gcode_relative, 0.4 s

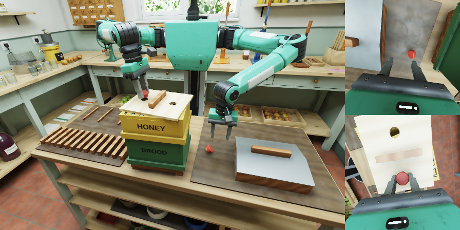R 723 -66 317, 2 18 -98, 100 -10 1, 34. L 657 238 112, 0 0 -100, 0 -100 0, 52. Camera 1273 218 587, -81 -25 -52, -28 96 -4

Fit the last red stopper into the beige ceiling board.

T1 G91 G1 X0.0 Y-0.2 Z-0.6 A3.1 B-0.2 C0.0 S24.5
